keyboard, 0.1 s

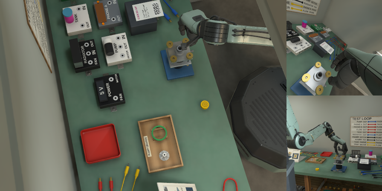R 178 1418 763, 0 100 -1, -33 1 94, 30, tips 19 31 149, 30 81 150, 8 81 150, -13 48 80. Base. Camera 1591, 1 94 35, 100 -1 0

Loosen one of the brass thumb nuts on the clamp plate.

> f2
